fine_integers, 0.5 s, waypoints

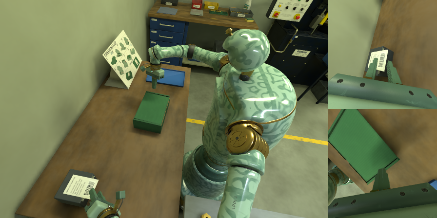R 488 -221 942, -1 21 -98, 84 -53 -13, 0. L 586 419 909, 67 -58 -47, -57 0 -82, 27. Base. Camera 345 559 1609, 6 -67 -74, -98 -16 7
48794,-22103,94190,-25852,-14032,-1338,0,58579,41863,90924,-14502,20337,-14655,2700,0,0,0

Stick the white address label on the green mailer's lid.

50043,-22634,94861,-21579,-20780,-2068,0,58481,41784,90663,-14503,20334,-14630,2700,11,-5,-1
